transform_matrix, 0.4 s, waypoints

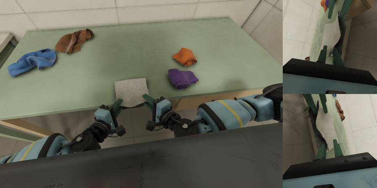R 431 -64 835, 83 47 -31, 35 -1 94, 23. L 428 50 829, 82 -48 -32, -37 -1 -93, 20. Base. Head -8 58. Camera 188 -10 1280, 52 -7 -85, -14 -99 0
right matrix: -0.433 0.353 0.829 0.431 0.885 -0.011 0.466 -0.064 0.174 0.935 -0.308 0.835; gripper: 0.023
left matrix: -0.438 -0.373 0.818 0.428 -0.879 -0.015 -0.477 0.050 0.190 -0.928 -0.321 0.829; gripper: 0.020
base: 0.000 0.000 0.000
head: -0.140 1.014

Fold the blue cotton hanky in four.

right matrix: -0.430 0.365 0.826 0.407 0.886 -0.004 0.464 -0.076 0.173 0.931 -0.321 0.835
left matrix: -0.427 -0.381 0.820 0.403 -0.885 -0.009 -0.466 0.062 0.185 -0.925 -0.333 0.829; gripper: 0.024
base: 0.001 0.000 0.000
head: -0.139 1.012
